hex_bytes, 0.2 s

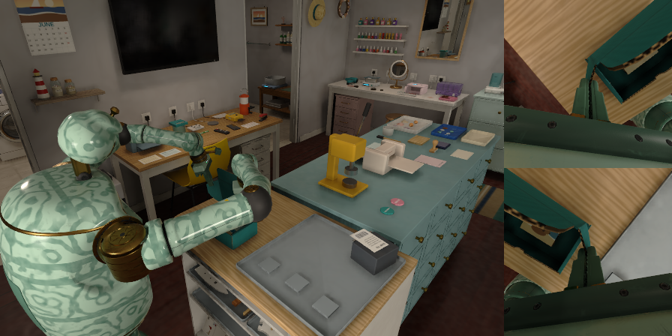R -20 668 1036, 9 96 28, 99 -10 3, 2. L -198 666 1217, 28 96 7, -12 11 -99, 2. Base. Camera 844, -1 44 90, 100 3 0

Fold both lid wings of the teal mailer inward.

7E379E7FF77D83C9B9FFF7ED86780289B84C63DFFE800800800
